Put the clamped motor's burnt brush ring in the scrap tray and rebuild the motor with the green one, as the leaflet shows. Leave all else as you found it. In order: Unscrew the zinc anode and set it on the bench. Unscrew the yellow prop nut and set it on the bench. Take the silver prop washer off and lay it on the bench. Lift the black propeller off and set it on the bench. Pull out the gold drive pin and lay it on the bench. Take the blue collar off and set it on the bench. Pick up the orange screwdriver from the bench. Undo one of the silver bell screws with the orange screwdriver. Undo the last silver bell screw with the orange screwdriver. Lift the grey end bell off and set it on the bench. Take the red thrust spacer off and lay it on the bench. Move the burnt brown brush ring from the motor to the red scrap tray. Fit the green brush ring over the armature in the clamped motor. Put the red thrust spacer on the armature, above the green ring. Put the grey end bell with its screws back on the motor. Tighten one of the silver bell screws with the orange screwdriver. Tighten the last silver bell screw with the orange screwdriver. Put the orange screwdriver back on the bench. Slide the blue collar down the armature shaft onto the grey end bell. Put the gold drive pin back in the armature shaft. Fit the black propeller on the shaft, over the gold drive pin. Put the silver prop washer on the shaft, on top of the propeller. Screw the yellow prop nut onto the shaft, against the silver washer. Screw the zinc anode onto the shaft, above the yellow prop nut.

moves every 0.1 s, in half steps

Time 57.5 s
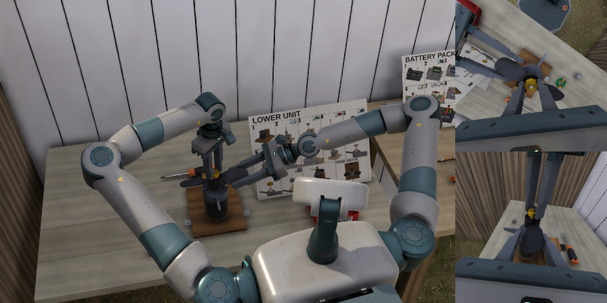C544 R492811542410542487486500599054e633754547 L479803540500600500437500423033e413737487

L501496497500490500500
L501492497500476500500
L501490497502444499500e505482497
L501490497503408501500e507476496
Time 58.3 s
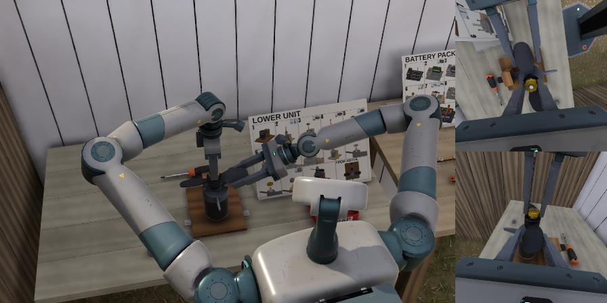C544 R492811543410542487486500599054e633754547 L479803540500600500518500402033e415730485

L501490497502356499500e513468494
L501490497501354502500e516464495
L501490497500354500500e518464495
L501492497500356500500e520462494
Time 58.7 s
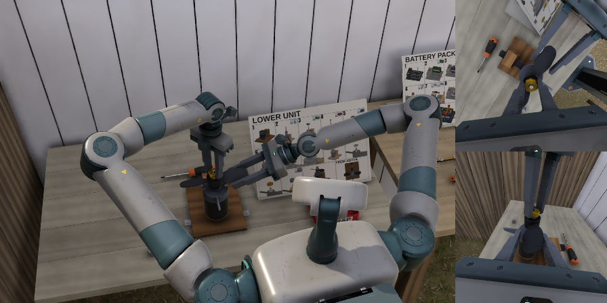C544 R492811543410542487486500599054e633753547 L479803540500600500585500447033e417725483

L501492497501356502500e519462493
L501492497501356502500e522460493
L501492497501354502500e525458494
L501492497500354500500e526456493
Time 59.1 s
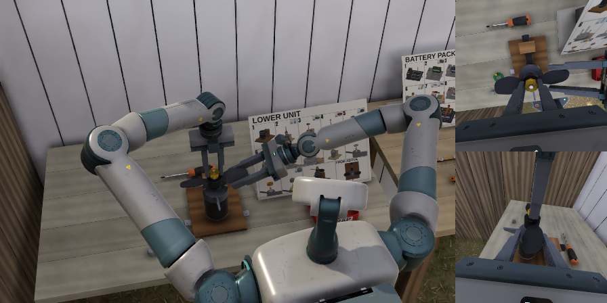C544 R492811542410542487486500599054e633754547 L479803541500600500599500517032e420718482

L501492497500356500500
L501492497500356500500
L501492497500356500500
L501492497501356502500
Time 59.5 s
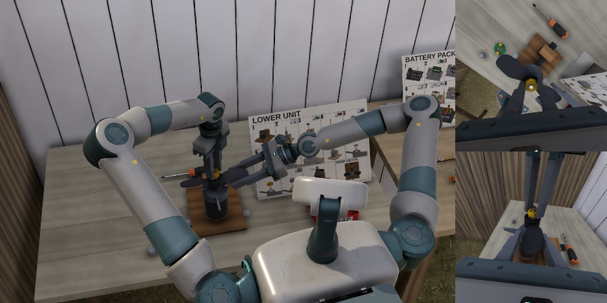C544 R492811542410542487486500599054e633754547 L479803541500600500544500590032e424710480

L501492497500354500500e544450491
L501492497500356500500
L501498497500380500500
L501500497500426500500
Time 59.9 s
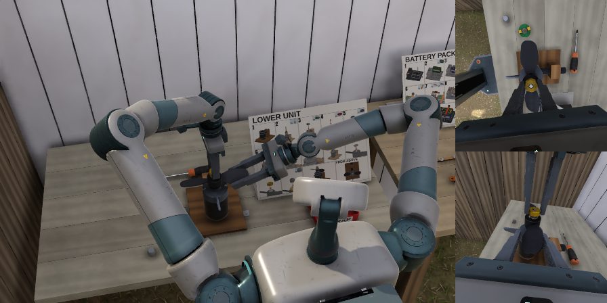C544 R492811542410542487486500599054e633754547 L479802540500600500473500596032e431702477

L501500497500466500500
hold
hold
hold
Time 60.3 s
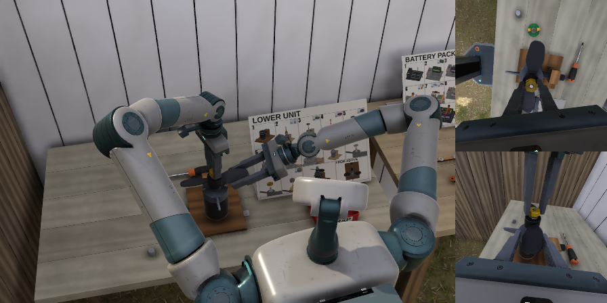C544 R492811542410542487486500599054e633754547 L479802541500600500451500587032e432700477

L501476497
L497456499500502500500
L484438508500506500500
R502496496500500500512 L466438517500512500500
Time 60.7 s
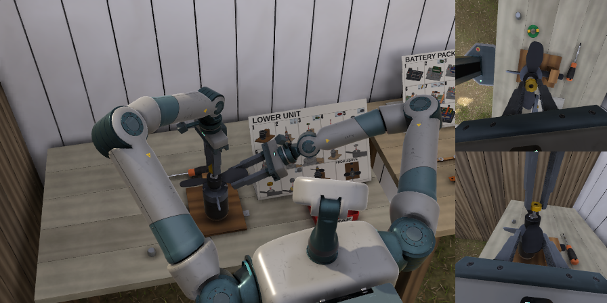C544 R492811542410542487486500599054e633754547 L479797541500600500452500588032e432699475

R516490499 L433456536500520500500
R535480503 L405478551500528500500
R566468507 L386496563500532500500e442572521
R586458509 L381504567501534502500e445578526
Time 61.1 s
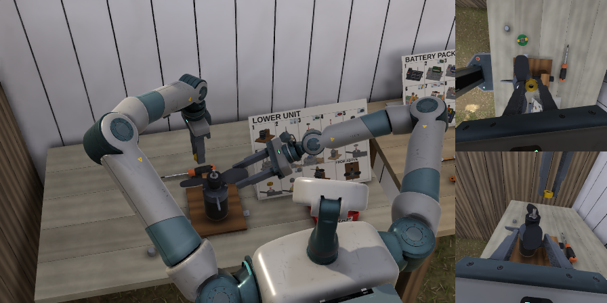C544 R495810543410542487486500599066e639755545 L468791547501600500463500593032e425704475

R593458505503494498500 L383520566501538502500
R586464497508488495500 L388538560501540502500
R568476492516478488500e549514476 L405568551501540502500
R555486489521470484500e525500487 L418594543501540502500
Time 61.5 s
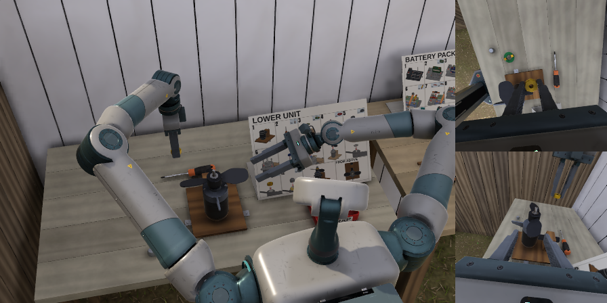C544 R512803544412545485481496598066e653758538 L447797559501600499487501599032e418717479

R545490485524464482500 L436614534502538503500e474590533
R545492485526462481500 L448626526503538501500e470600531
R546492483526462481500 L457628523503536501500e473600529
R547492484526464481500 L461630520503536501500e483592530
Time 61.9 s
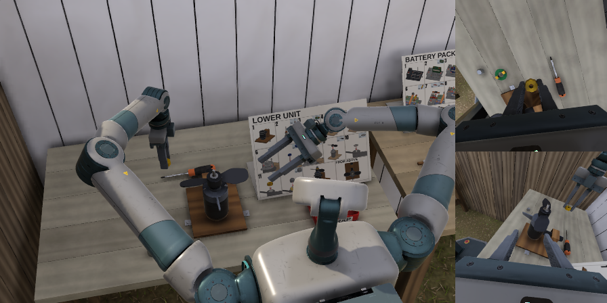C544 R519802542420555476463487592066e655755537 L438814564500600499506501600032e413732484

R547492484526464481500 L461628520503536501500
R548494486525464479500 L462628519501534502500
R548494486525464479500 L466626517500530500500
R546492487525464479500 L474620514501526502500
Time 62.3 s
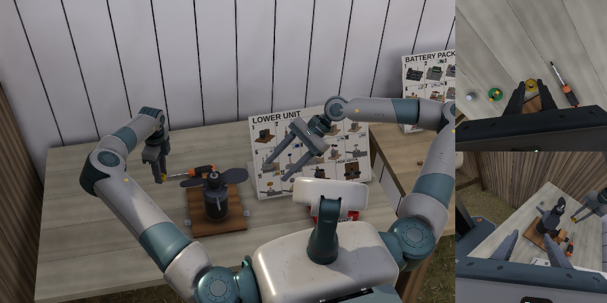C544 R527801540433567470443479580066e654751537 L431836568500600499527501596032e412746489

R549492488528462480500 L482606509
R549492488528462480500 L492588503503508501500
R549492488528462480500 L497566499
R549492488526464481500 L501546497
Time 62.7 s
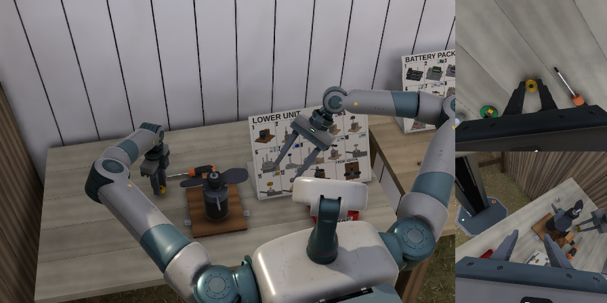C544 R536800538450580468423475559066e652746537 L428855570500600500535501594032e412756491

R548492490526464481500e483464499 L501526497
R550492492525464479500
R550492492525464479500
R550492492525464479500
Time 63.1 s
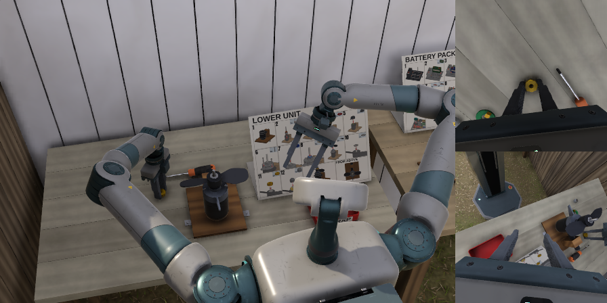C544 R544799537465590472410477538066e650740536 L428858570500600500535500594032e412758492

R550492492526464481500
R548490493528464480500
R548488493528464480500
R548488493528464480500
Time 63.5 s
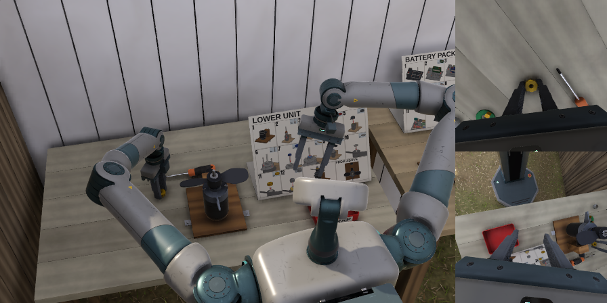C544 R552797536480596481403483515066e649735535 L428858570500600500535500594032e412758492

R549488495526464481500e492468491
R549488495525464479500
R547488496525464479500
R543488496523466480500
